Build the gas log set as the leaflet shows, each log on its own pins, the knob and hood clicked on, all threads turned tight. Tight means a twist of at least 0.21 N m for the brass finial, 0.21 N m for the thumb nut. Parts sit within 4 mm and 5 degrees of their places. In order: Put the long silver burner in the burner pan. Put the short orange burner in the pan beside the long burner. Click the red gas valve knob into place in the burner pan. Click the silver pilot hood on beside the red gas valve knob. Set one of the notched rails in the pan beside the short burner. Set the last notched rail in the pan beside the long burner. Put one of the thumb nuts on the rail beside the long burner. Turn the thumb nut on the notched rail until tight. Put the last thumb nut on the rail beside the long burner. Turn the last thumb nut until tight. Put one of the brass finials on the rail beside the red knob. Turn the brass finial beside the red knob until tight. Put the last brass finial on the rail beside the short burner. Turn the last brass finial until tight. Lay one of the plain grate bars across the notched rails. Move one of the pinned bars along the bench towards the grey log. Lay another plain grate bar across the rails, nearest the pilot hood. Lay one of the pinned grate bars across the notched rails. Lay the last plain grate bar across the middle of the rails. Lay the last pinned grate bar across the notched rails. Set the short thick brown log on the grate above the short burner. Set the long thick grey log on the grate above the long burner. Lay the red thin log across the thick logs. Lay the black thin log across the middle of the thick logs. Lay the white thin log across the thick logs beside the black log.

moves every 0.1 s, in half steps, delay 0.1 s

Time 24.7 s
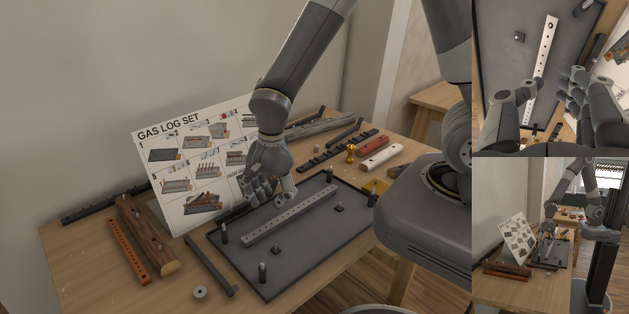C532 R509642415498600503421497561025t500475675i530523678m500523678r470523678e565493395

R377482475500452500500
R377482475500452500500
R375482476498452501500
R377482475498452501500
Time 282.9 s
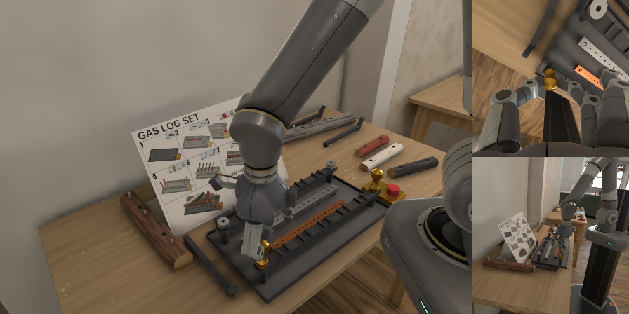C532 R504633369500600501556499583023t500476676i530594676m500522678r470595676e562486351

R500500500500596500500t500510497m500486495
R500500500500596500500t500502499m500497499
R500500500500588500500t500499500m500501500
R500500500500552500500t500497500m500502500
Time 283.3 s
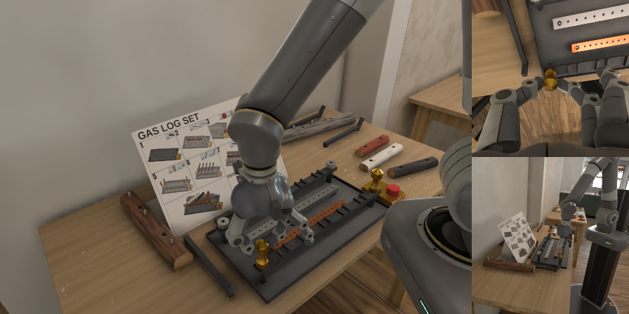C532 R504633369501600501597499523025t500475676i530594676m500523678r470595676e562486349

Rt500496500m500503500
Rt500495500i500506497m500504500r500505497
Ri500516491m500504500r500516491
Ri500517491r500517491
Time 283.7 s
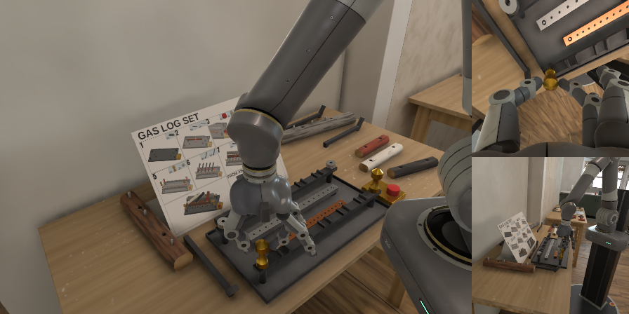C532 R504633369501600501600499508033t500471676i530597675m500527678r470597675e561486349

R501500502500488500500i500516490r500516490
R503500501500450500500i500513491r500514490
R502500499500416500500i500512491r500512491
R500498500500404500500r500509493
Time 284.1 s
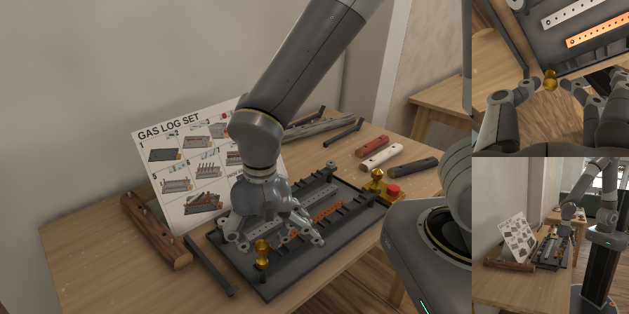C532 R504634369501600501594499534037t500469676i530617663m500529678r470618663e562486350

R500498500500402500500i500506495
R500500500500402500500
R501500502500404500500r500501499
R501500502499404498500
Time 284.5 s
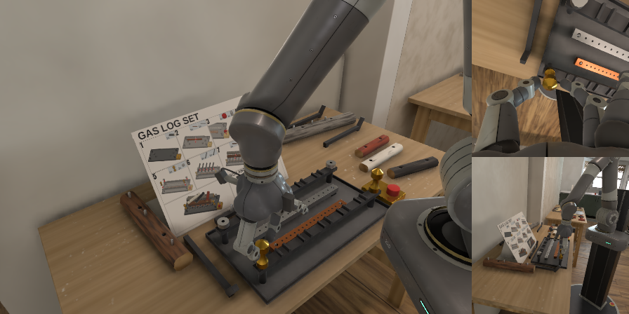C532 R504633369500600501545499589037t500469676i530624657m500529678r470624658e563486351

R500500500499402498500
R498500501500402500500e505502513
R498500501498404501500
R501500502498404501500
